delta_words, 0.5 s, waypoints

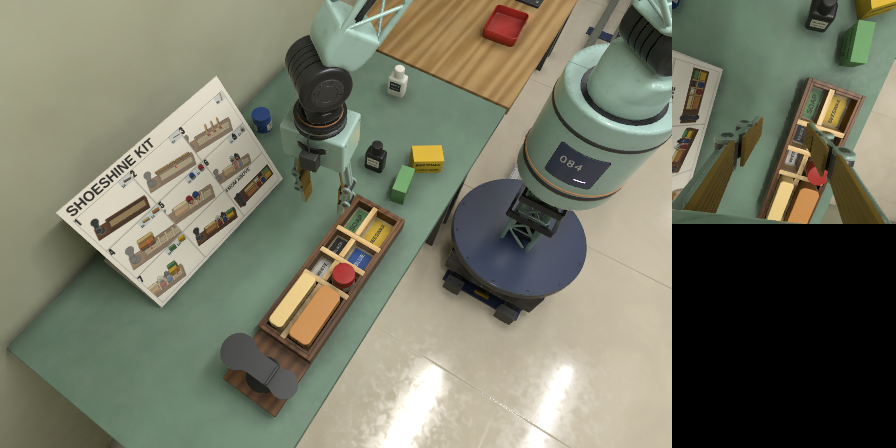R -25 848 534, 0 100 -1, 92 -1 -39, 71. Camera 1814, 0 88 48, 100 0 0

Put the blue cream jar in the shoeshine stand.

R left 72 down 1 away 181 tipaway 1 ccw 14
